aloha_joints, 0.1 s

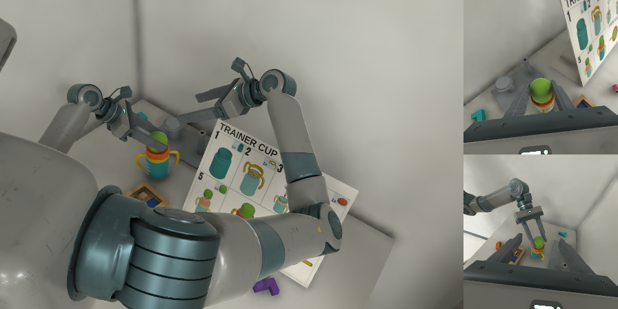R joints 47 32 -32 93 90 -78 137, 670 -98 305, 12 81 -57, 99 -15 -1, 98. L joints 26 0 -11 94 38 -84 140, 687 2 143, 37 -64 -68, -86 -50 0, 55. Torso joints 920. Base. Camera -168 -324 986, 72 9 -69, 23 -97 12
[0.447, -0.003, -0.193, 1.647, 0.665, -1.462, 2.441, 0.43, 0.812, 0.553, -0.551, 1.631, 1.575, -1.356, 2.397, 0.76, 0.920, 0.000, 0.000, 0.000]

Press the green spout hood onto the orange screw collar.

[0.404, -0.001, -0.158, 1.652, 0.727, -1.392, 2.381, 0.35, 0.812, 0.553, -0.551, 1.631, 1.575, -1.356, 2.398, 0.76, 0.920, 0.000, 0.000, 0.000]
